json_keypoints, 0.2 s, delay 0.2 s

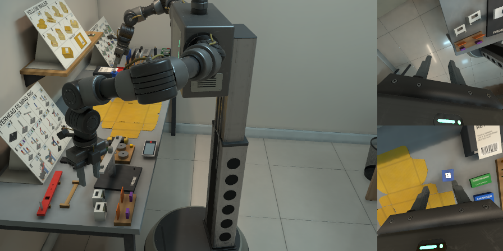R 379 -692 193, 31 -9 -95, -28 -96 0, 56. L 460 460 268, 1 0 -100, -74 -67 0, 43. Base. Camera 338 1418 1002, -16 -85 -50, -99 16 4
{"right": {"points": [341.2, -681.1, 306.7, 389.4, -655.2, 193.3, 368.0, -728.3, 193.1]}, "left": {"points": [459.2, 460.5, 388.3, 436.6, 439.0, 268.3, 483.1, 481.1, 268.4]}, "base": [0.0, 0.0, 0.000]}

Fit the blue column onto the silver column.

{"right": {"points": [340.5, -700.8, 293.6, 393.3, -681.4, 180.9, 363.8, -751.7, 180.8]}, "left": {"points": [459.8, 460.8, 388.4, 437.1, 439.2, 268.4, 483.7, 481.4, 268.5]}}
